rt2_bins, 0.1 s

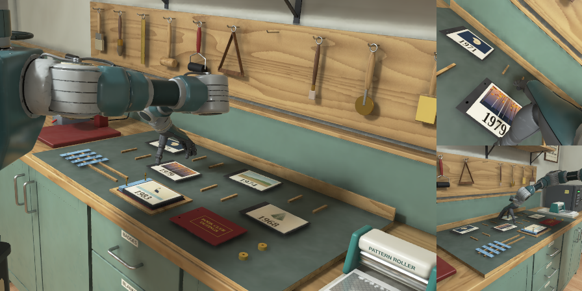R 636 -252 78, 4 2 -100, 81 -59 2, 96, tips 13 -13 122, 24 127 113, 4 127 121, -15 127 113, -28 77 109. Base. Camera -818 -535 612, 95 8 -31, 11 -99 6

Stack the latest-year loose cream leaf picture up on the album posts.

0 129 127 125 128 128 128 0 128 128 128 128 128 128 128 128 128 128 128 128 128 128 128 128 128 128
